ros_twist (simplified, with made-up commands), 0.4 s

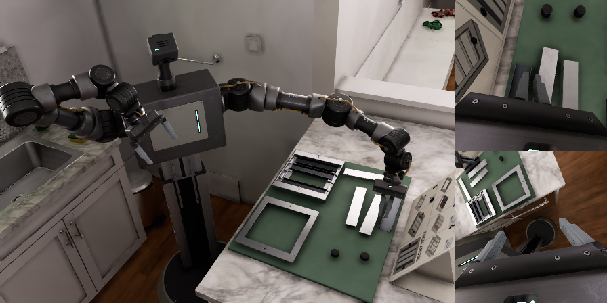R 312 -83 427, 22 38 -90, 53 -82 -22, 110. L 538 639 58, 40 -43 -81, -74 -68 0, 11. Base. Camera 1426 -120 1184, -79 18 -59, 29 95 -10

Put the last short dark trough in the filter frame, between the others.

right_twist: {linear: {x: 0.000, y: 0.000, z: 0.000}, angular: {x: 0.00, y: 0.00, z: 0.00}}
right_gripper: {position: 0.110}
left_twist: {linear: {x: 0.012, y: -0.015, z: -0.050}, angular: {x: 0.00, y: -0.02, z: -0.02}}
left_gripper: {position: 0.011}
cmd_vel: {linear: {x: 0.000, y: 0.000}, angular: {z: 0.000}}
